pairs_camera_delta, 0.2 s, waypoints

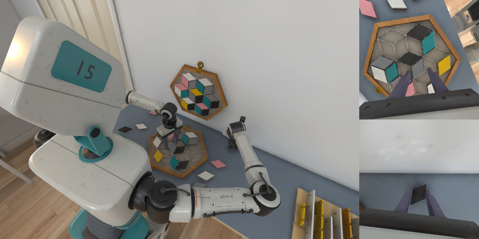R 322 149 968, 26 41 87, 76 47 -45, 43. L -49 140 943, 0 69 72, -79 44 -43, 58. Base. Camera 834, 0 -69 -72

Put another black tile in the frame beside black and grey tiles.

R: position x=-16 y=-18 z=-24 rotation rx=+0.1 ry=-1.3 rz=-1.3 grip=-9 | L: position x=-36 y=-27 z=-1 rotation rx=+0.1 ry=-2.1 rz=-2.1 | base forward=+0 left=+0 turn_left=+0.0
